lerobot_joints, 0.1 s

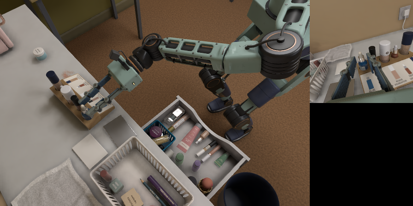R joints -44 93 -72 97 -7 -64 -103, 792 48 310, 92 24 -31, 26 -97 3, 38. Torso joints 300. Base. Camera 717 458 921, -17 -47 -86, -92 38 -3
{"j1.pos": -44.4, "j2.pos": 92.8, "j3.pos": -71.6, "j4.pos": 96.7, "j5.pos": -6.6, "j6.pos": -64.1, "j7.pos": -103.5, "grip.pos": 27, "t1.pos": 299.8, "forward.pos": 0.0, "left.pos": 0.0, "turn_left.pos": 0.0}

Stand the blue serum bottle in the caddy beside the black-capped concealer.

{"j1.pos": -44.6, "j2.pos": 92.8, "j3.pos": -71.6, "j4.pos": 97.1, "j5.pos": -6.5, "j6.pos": -64.4, "j7.pos": -103.6, "grip.pos": 27, "t1.pos": 299.9, "forward.pos": 0.0, "left.pos": 0.0, "turn_left.pos": 0.0}
